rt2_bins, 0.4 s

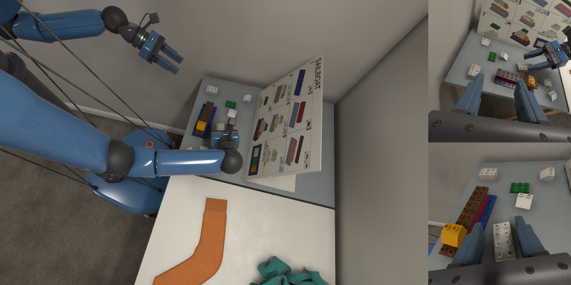R 490 -43 811, 2 84 -55, 100 -3 0, 50. L 340 148 950, 77 -30 -56, -29 -95 12, 50. Base. Camera 387 -413 1512, 9 40 -91, 99 -11 5

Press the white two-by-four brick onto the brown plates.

0 128 129 121 128 128 128 120 128 128 128 128 128 128 120 128 128 128
